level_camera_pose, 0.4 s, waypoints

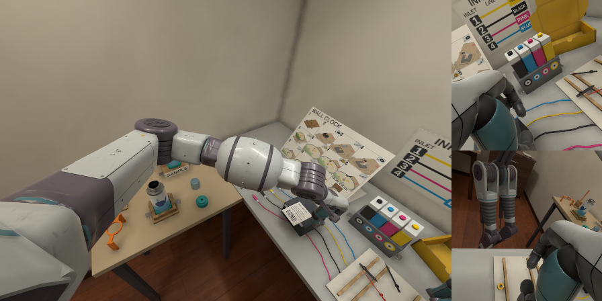R 519 554 71, -1 99 -12, -100 -1 4, 10, tips 24 36 133, 26 79 135, 9 54 93. L 348 604 312, 4 99 -12, -93 -1 -38, 14, tips 24 -34 133, 26 -83 135, 9 -55 93. Base. Camera 718, 0 66 75, 100 0 0
R630638268499599488400499504010t500500500i500500500m500500500 L587651328504599488407499462014t500500500i500500500m500500500 B500500500

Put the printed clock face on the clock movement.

B524536524
